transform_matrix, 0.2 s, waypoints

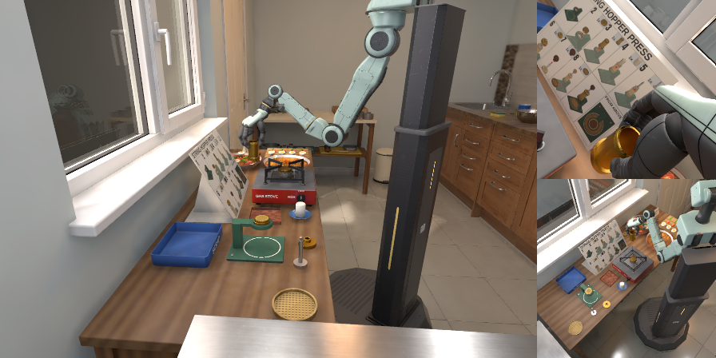R 554 247 188, 1 0 -100, 41 91 0, 41, tips 19 26 148, 31 87 150, 7 87 150, -13 52 68. Base. Camera -546 1249 561, 66 -66 -35, -71 -71 -1
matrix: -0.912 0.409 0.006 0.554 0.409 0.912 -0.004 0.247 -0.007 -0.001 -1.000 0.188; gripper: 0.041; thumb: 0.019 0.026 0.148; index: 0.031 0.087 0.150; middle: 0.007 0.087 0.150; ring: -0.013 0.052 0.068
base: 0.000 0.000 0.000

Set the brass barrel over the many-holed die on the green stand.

matrix: -0.959 0.282 0.001 0.523 0.282 0.959 -0.001 0.287 -0.001 -0.001 -1.000 0.206; gripper: 0.027; thumb: 0.022 0.050 0.142; index: 0.030 0.074 0.147; middle: 0.007 0.074 0.146
